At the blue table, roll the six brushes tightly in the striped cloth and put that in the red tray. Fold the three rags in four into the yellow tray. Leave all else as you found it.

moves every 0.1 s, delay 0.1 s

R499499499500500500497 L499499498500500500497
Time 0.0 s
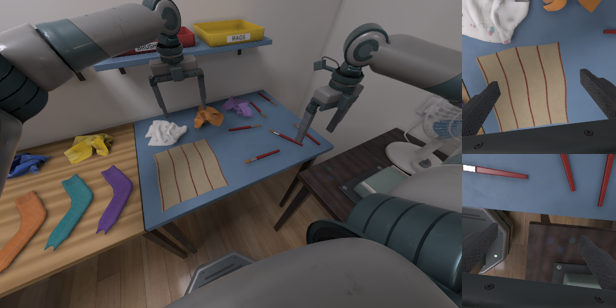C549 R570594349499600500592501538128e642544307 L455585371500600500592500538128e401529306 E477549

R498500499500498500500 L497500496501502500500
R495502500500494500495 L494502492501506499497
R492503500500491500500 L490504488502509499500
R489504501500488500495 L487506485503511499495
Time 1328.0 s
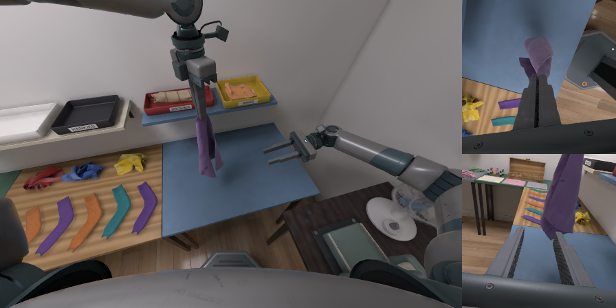C552 R533627343405524480480500598047e640591286 L473580347500600500566500425002e395500316 E500552

hold
hold
hold
hold
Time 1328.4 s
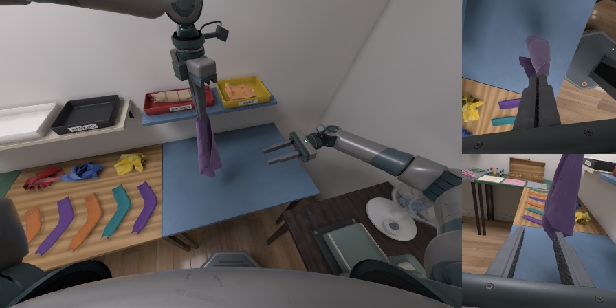C552 R533627343405524480480500598047e640591286 L473580347500600500566500425002e395500316 E500552

hold
hold
hold
hold
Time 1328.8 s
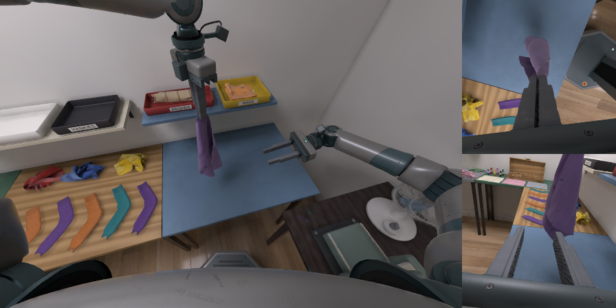C552 R533627343405524480480500598047e640591286 L473580347500600500566500425002e395500316 E500552

hold
hold
hold
hold
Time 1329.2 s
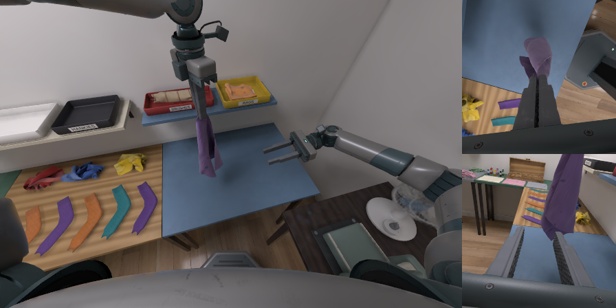C552 R533627343405524480480500598047e640591286 L473580347500600499566500425002e395500316 E500552

hold
hold
hold
hold
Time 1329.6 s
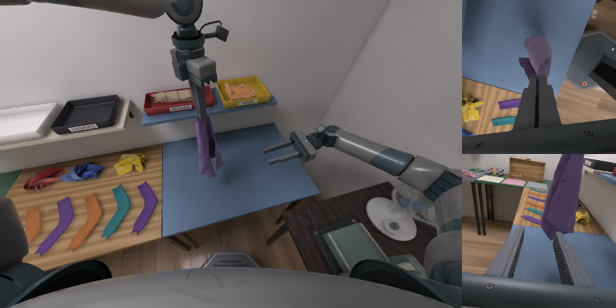C552 R533627343405524480480500598047e640591286 L473580347500600499566500425002e395500316 E500552

hold
hold
hold
hold
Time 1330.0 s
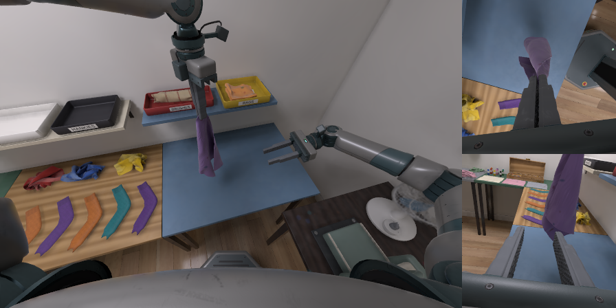C552 R533627343405524480480500598047e640591286 L473580347500600500566500425002e395500316 E500552

hold
hold
hold
hold
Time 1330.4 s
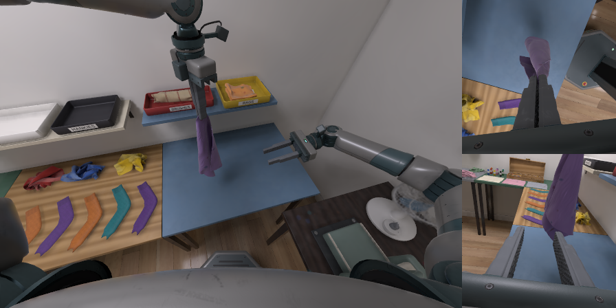C552 R533627343405524480480500598047e640591286 L473580347500600499566500425002e395500316 E500552

hold
hold
hold
hold
hold
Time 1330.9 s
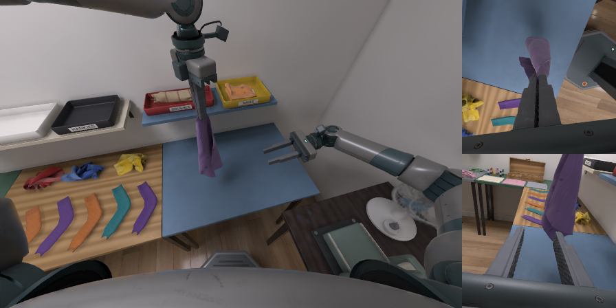C552 R533627343405524480480500598047e640591286 L473580347500600500566500425002e395500316 E500552

hold
hold
hold
hold
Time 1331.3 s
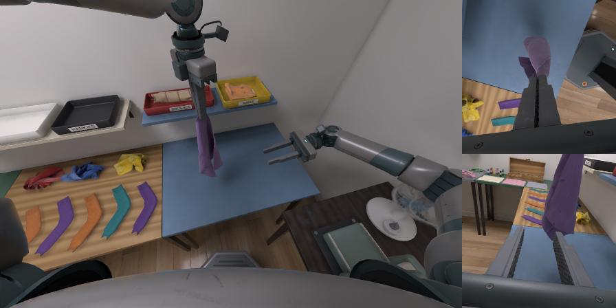C552 R533627343405524480480500598047e640591286 L473580347500600500566500425002e395500316 E500552

hold
hold
hold
R498499499 L499499498500503500500
R496499500500500501500 L499499497500507500500
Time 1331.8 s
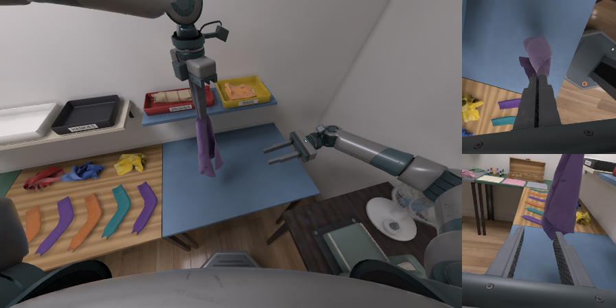C552 R533627343405524480480500598047e640591286 L473580347500600500566500425002e395500316 E500552

R495499500e494509502 L499499497500512500500
R495500501499500502500e493511502 L500499497500514500500
R494500501e493510502 L500499496500516500500
R494500501499500502500 L500499496500517500500
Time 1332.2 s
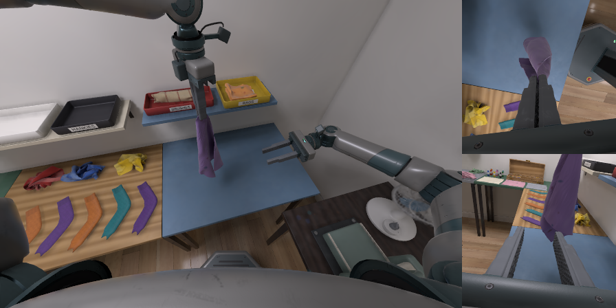C552 R532627344405523480480500598047e639593286 L474580346499600499556500417002e395501317 E500552

R493499501500500502500 L500499496500518500500
R493500501500500502500 L500500496500519499500e500505502
R493500501500500502500 L501499496500520499500e500505502
R493500501499500503500e492511503 L501499496501520500500
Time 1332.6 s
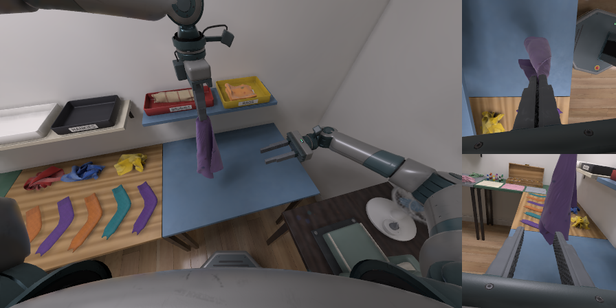C552 R530628345404520480479500598047e637596287 L474580345499600499536500407002e394503318 E500552

R493499501e491513502 L501499495501520500500
R492500501500500502500e490514501 L500500495500521500500
R492499502500501502500 L500499495500521500500
R492500502500501502500 L500499496500520500500
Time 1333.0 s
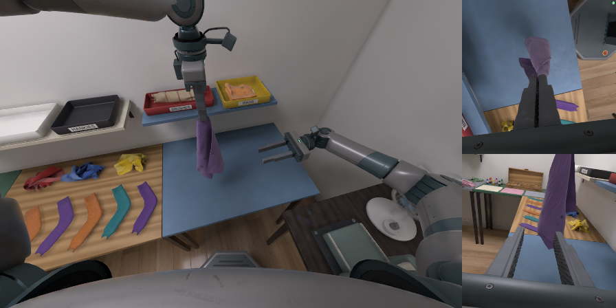C552 R527628345404517480479500598047e634599287 L475580344500600500511500401002e394504318 E500552

R492500501500500502500 L501499496500519500500
R492500501500500502500e491511503 L501500496500519500500
R492500501499500502500e490513502 L501499496500519500500
R491500500e490514501 L500499496500519500500
